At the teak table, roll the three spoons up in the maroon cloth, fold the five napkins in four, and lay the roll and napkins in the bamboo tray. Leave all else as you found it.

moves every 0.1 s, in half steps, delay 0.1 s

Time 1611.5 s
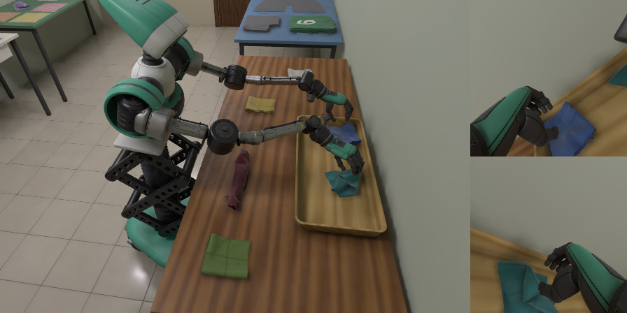C542 R599706461529594481579465449034t515522624i521572625m504571625r487573622l472574609e484660456 L605696530530595493407531521036t515479624i521428625m504428625r487427622l472425609e495672580

Rr500499500e505474493 L498500501
R501502497500504500500
R503510496499508498500
R502516499501508497500
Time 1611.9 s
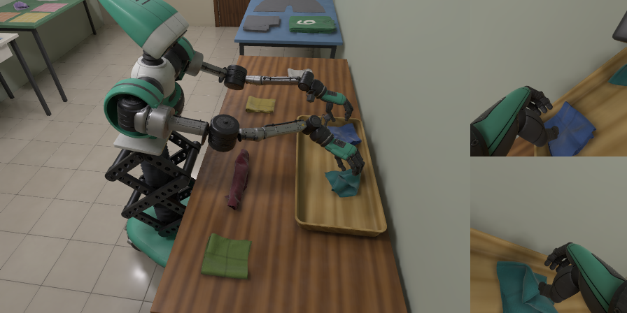C542 R599706461529594480578465448034t515522624i521572625m504571625r487572622l472574609e485656455 L605696530530595493407531521036t515479624i521428625m504428625r487427622l472425609e495672581

R499518498499506498500
R501518497
R502520499
R502522499500502500500
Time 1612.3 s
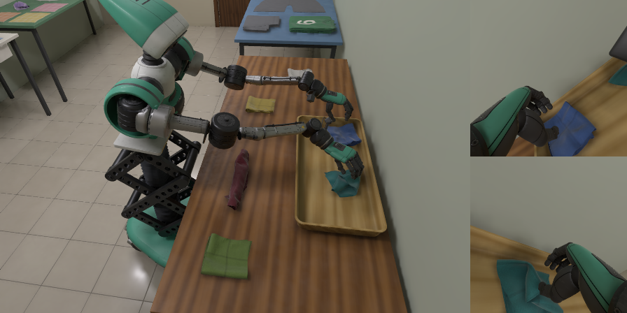C542 R599710461529593479576464445034t515522624i521572625m504571625r487572622l472574609e486657460 L605696530530595493407531521036t515479624i521428625m504428625r487427622l472425609e495672581

R500522500499504498500
R500520500e496504545
R497516499e498502539
R499510498e496502531
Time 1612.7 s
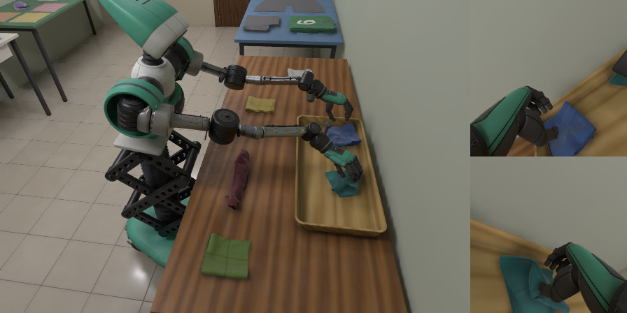C542 R600715460530593478574463444034t515522624i521572625m504571625r487572622l472574609e485658468 L605696530530595493407531521036t515479624i521428625m504428625r487427622l472425609e495672581

R497508499e498502522
hold
hold
hold
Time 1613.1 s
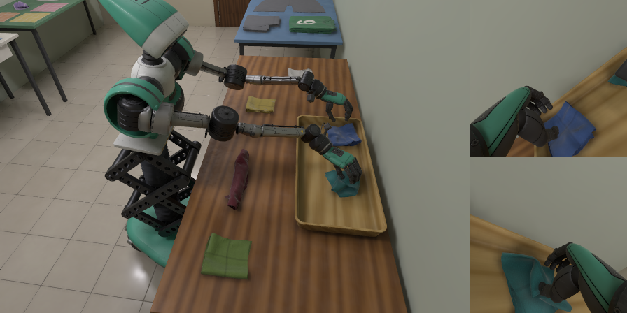C542 R599716460530593478574463444034t515522624i521572625m504571625r487572622l472574609e485658473 L605696530530595493407531521036t515479624i521428625m504428625r487427622l472425609e495671580

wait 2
Rt500502500i500497500m500498500r500498500l500497500
R497500499t500503500i500498500m500499500r500495500l500494500e503502489
R497502499t500501500m500499500r500498500l500498500e499500503
R497502499501502502500t500503500i500495500m500496500r500495500l500495500e499498519
Rt500503500e500500509
R500500500501500502500i500495500m500496500r500495500l500495500e502502483
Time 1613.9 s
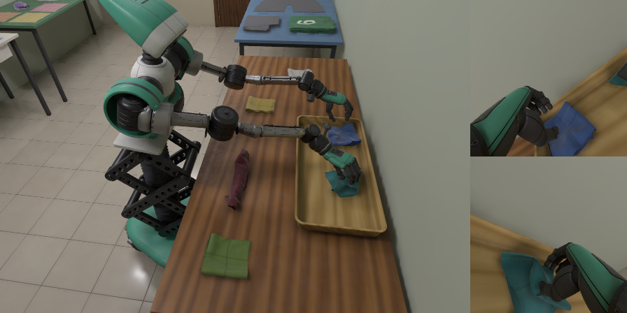C542 R599716460529593478574463444029t515525624i521569625m504569625r487568622l472570609e484658474 L605696530530595493407531521036t515479624i521428625m504428625r487427622l472425609e495671580

R499500498t500503500i500495500m500496500r500496500l500496500
Rt500503500i500495500m500496500r500495500l500495500
R497502499501500502500t500503500i500495500m500496500e499498507
Rt500504500i500495500m500496500r500495500l501495500e498496514
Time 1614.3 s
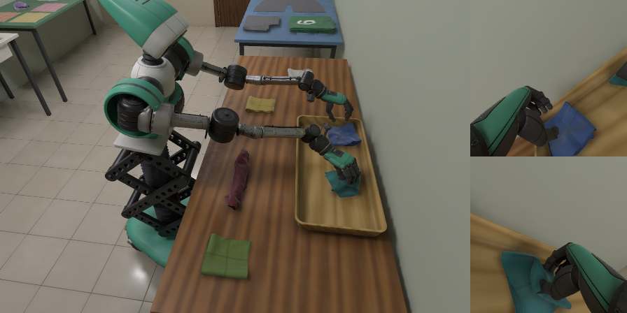C542 R599717460528593478574464444020t515528624i521562625m504564625r487562622l472564609e485659471 L605696530530595493407531521036t515479624i521428625m504428625r487427622l472425609e495672581

Rt500504500m500496500
R498500501t500504500i500495500m500496500r500495500l500495500e500500491
R497500499503500501500t500504500i500495500m500496500r500495500l500494500e501502481
R496502497t500504500i500494500m500496500r500494500l500494500e501502481
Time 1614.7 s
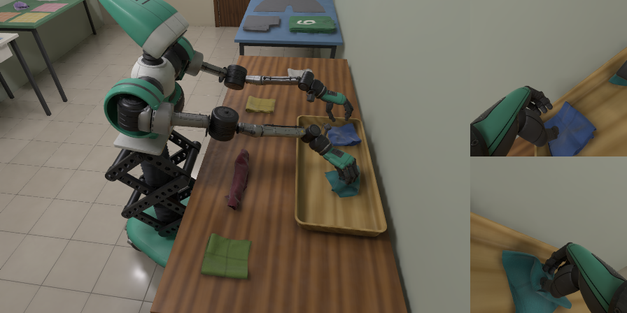C542 R599717460528594479575465444010t515533624i521557626m504559625r487557622l473559610e485659472 L605696530530595492407531521036t515479624i521428625m504428625r487427622l472425609e495672581

Rt500504500i500494499m500495500r500494500l500494500e502502490
Rt499504500i500494499m500495500r500494500l500494500e500502496
Rt499504500i500495499m500495500e502500499
Rt500505500m500495500e500500500
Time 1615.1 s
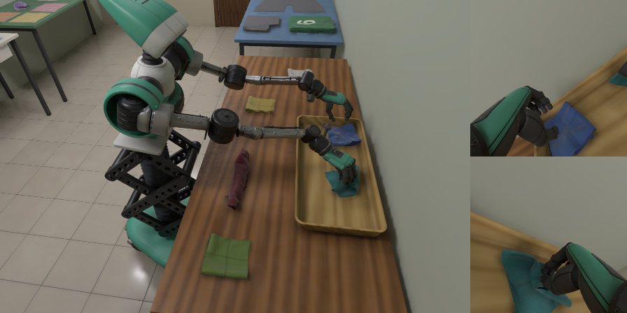C542 R598717460527594480575466443001t515537624i521551625m504554625r487550622l472551610e485659469 L605696530530595493407531521036t515479624i521428625m504428625r487427622l472425609e495671580

Rt500506500m500495500e500500500
Rt500507500m500495500e500500500
Rt500507498i499496498m500498499e500500500
R500498500t501512496i499493497m500497498e500500500
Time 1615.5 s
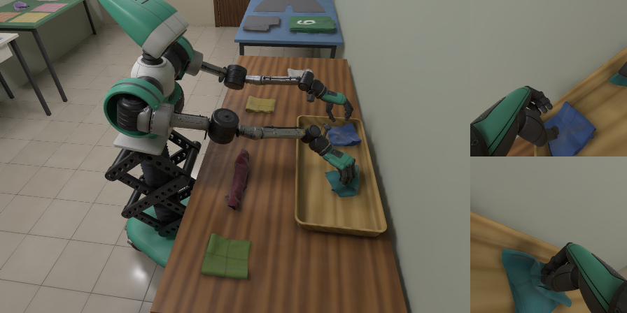C542 R598717460527594480575466443000t514537626i522550626m504550627r487548622l472549610e485659469 L605696530530595493407531521036t515479624i521428625m504428625r487427622l472425609e495671580

Rt502514495i499492497m500496497e500500500
Re500500500
Re500500500
Re500500500
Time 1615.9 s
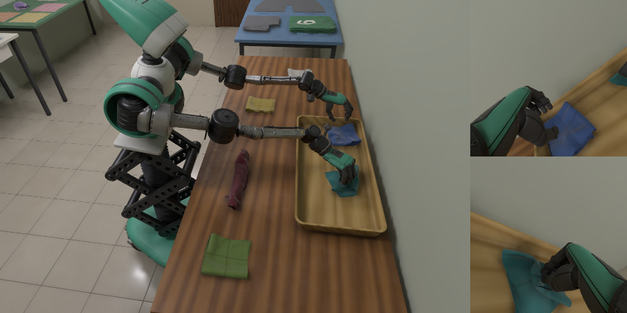C542 R598717460527594480575466443000t514538625i522550626m504550626r487548622l472549610e485659469 L605696530530595493407531521036t515479624i521428625m504428625r487427622l472425609e495671580

hold
R499498498
R500498496500498500500
R503496492500494500500
R504494487500490500500
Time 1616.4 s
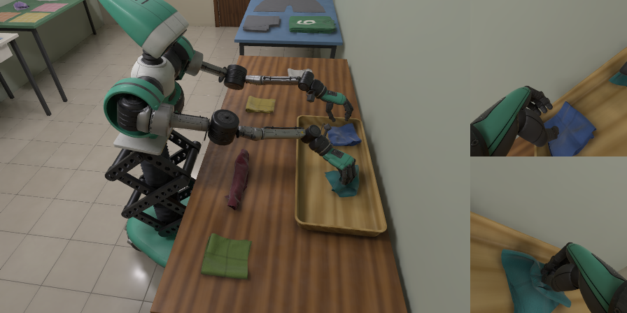C542 R598717460528594480575466444000t514538625i522550626m504550626r487548622l472549610e485659468 L605696530530595492407531521036t515479624i521428625m504428625r487427622l472425609e495671580

R505492484500486500500
R505492479500484500500
R507492478500484500500t502513496
R506492477500482500500
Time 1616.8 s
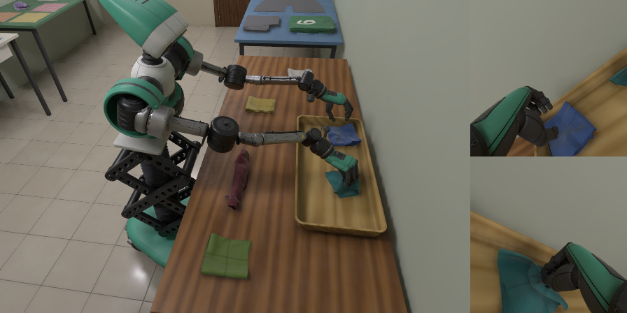C542 R600716456529594482580466451000t514538625i522550626m504550626r487548622l472549610e485659458 L605696530530595492407531521036t515479624i521428625m504428625r487427622l472425609e495671580

R505492479500482500500
R503494476500482500500
R504498478500482500500
R503500476500484500500
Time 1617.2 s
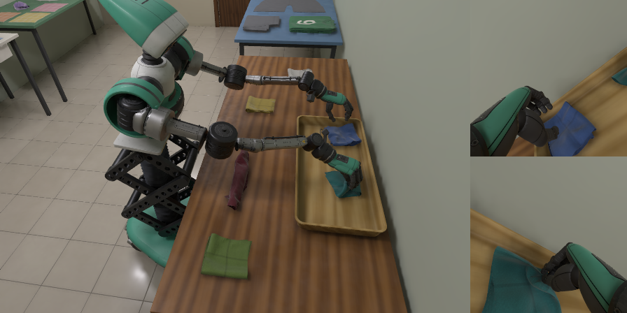C542 R601714452531594486586466462000t514538625i522550626m504550626r487548622l472549610e484659450 L605696530530595492407531521036t515479624i521428625m504428625r487427622l472425609e495671580

R502500478500484500500
R501500477502482499500
R502502474501480497500
R502504474501480497500
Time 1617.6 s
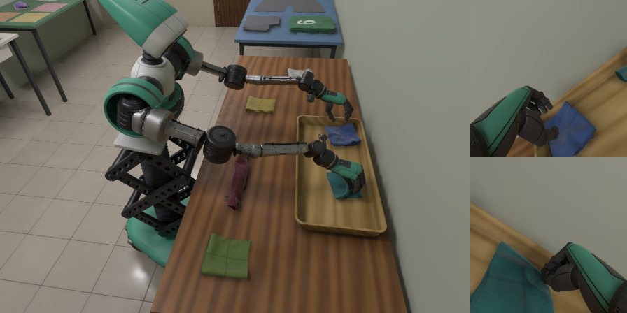C542 R602715447533594490590466472000t514538625i522550626m504550626r487548622l472549610e482659445 L605696530530595492407531521036t515479624i521428625m504428625r487427622l472425609e495671580

R500502475499480498500
R500502475499482498500
R501502477499484498500
R501502479501486497500
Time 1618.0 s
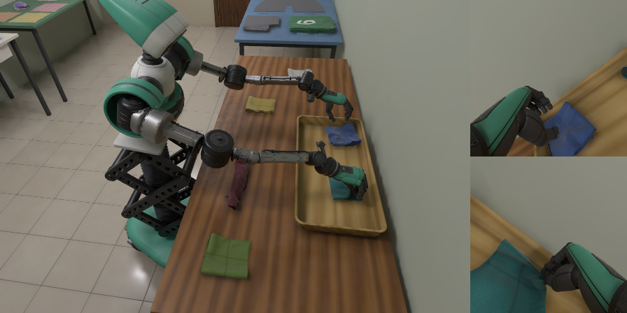C542 R602715443535593494592464485000t514538625i522550626m504550626r487548622l472549610e481660440 L605696530530595493407531521036t515479624i521428625m504428625r487427622l472425609e495671580

R501500484501488497500
R501500488
R500498496499496498500
hold
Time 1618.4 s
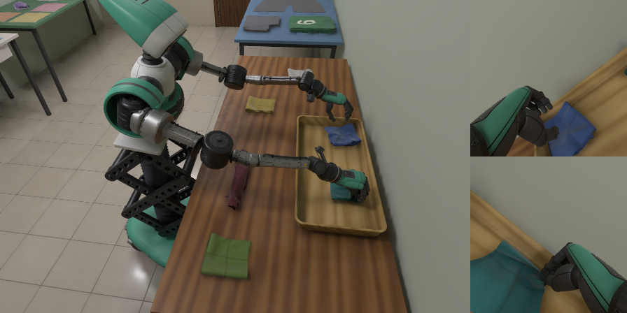C542 R602716440537593497592463491000t514538625i522550626m504550626r487548622l472549610e480660440 L605696530530595493407531521036t515479624i521428625m504428625r487427622l472425609e495671580

hold
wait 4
R499500503
hold
hold
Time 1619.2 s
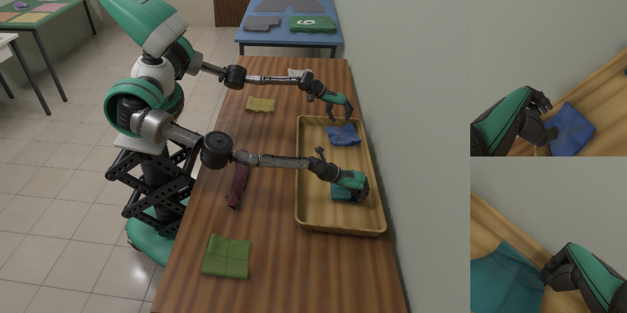C542 R602716440537593496592463492000t514538625i522550626m504550626r487548622l472549610e480660439 L605696530530595493407531521036t515479624i521428625m504428625r487427622l472425609e495671580

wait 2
R500496500 L500496500
R500494500e501502484 Le504508503
Re499508469 L500496500e508518507
Re498520458 Le512532510
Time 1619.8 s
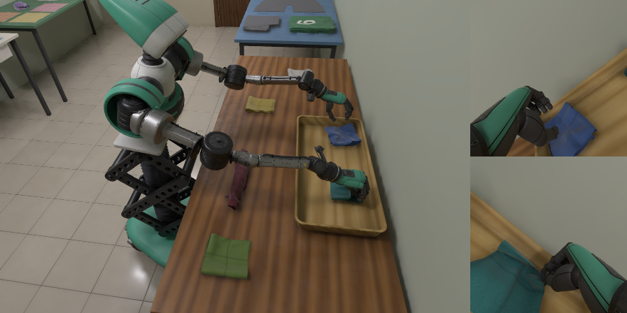C542 R602715440537593496592462492000t514538625i522550626m504550626r487548622l472549610e480660438 L605696530531595492408531521036t515479624i521428625m504428625r487427622l472425609e495671580

Re497526456 L500496500e515536510
Re498528458 Le516538510
R500498500e500526462 L500496500e517536507
R500498500e500524470 Le516532505
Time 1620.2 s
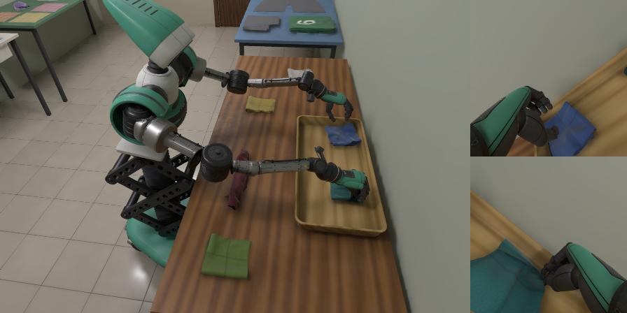C542 R602716440537593496592462491000t514538625i522550626m504550626r487548622l472549610e480665430 L605696530530595493407531521036t515479624i521428625m504428625r487427622l472425609e498678582

R499502498e501520479 L500500500e513524502
Re501512488 Le508514503
hold
L498498501
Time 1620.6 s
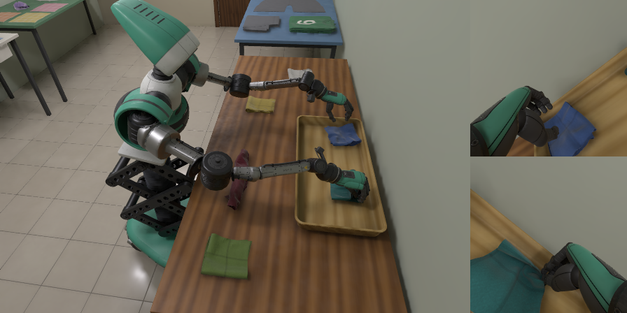C542 R603716440537593496592462492000t514538625i522550626m504550626r487548622l472549610e480669425 L605696530530595492407531521036t515479624i521428625m504428625r487427622l472425609e500684583

hold
hold
hold
hold
